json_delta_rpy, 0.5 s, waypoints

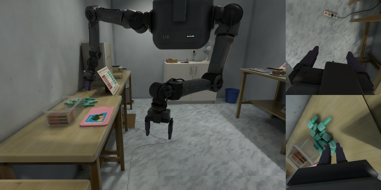R 28 -684 93, 36 -7 -93, -92 15 -37, 20. L 390 -38 14, 0 0 -100, 0 -100 0, 94. Base. Camera 1043 107 408, -91 -30 -29, -31 95 -1

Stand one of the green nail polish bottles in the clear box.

{"right": {"position": {"x": -4.9, "y": -73.8, "z": 0.3}, "rotation": {"roll": 23.8, "pitch": 8.3, "yaw": -43.9}}, "left": {"position": {"x": 0.1, "y": 0.0, "z": 0.0}}, "base": {"forward": 0.0, "left": -0.1, "turn_left": 0.0}}
